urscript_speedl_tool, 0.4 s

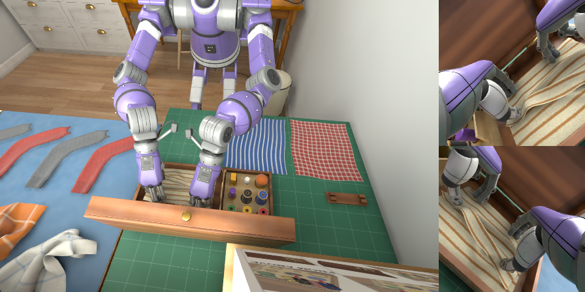R -184 594 273, 0 100 -2, 10 -2 -99, 50, tips 15 15 124, 24 80 125, 7 80 125, -10 40 66. L -56 593 241, 0 100 -1, 31 1 95, 28, tips 15 -26 124, 24 -69 125, 6 -69 124, -10 -40 66. Base. Camera 1379, 0 81 59, 100 0 0

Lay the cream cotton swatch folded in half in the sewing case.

speedl(in_tool([0.000, -0.007, -0.002, 0.00, 0.00, 0.00]), a=5) # right
rq_move(101) # right
set_thumb([0.000, -0.005, 0.002]) # right
set_index([0.000, 0.000, 0.000]) # right
set_middle([-0.002, 0.001, 0.000]) # right
set_ring([0.000, 0.000, 0.000]) # right
speedl(in_tool([-0.001, 0.014, 0.001, 0.00, 0.00, 0.00]), a=5) # left
rq_move(87) # left
set_thumb([0.000, 0.025, -0.002]) # left
set_index([0.000, -0.015, -0.001]) # left
set_middle([0.003, -0.004, 0.000]) # left
set_ring([0.000, 0.000, 0.000]) # left
set_base([0.000, 0.000, 0.000])
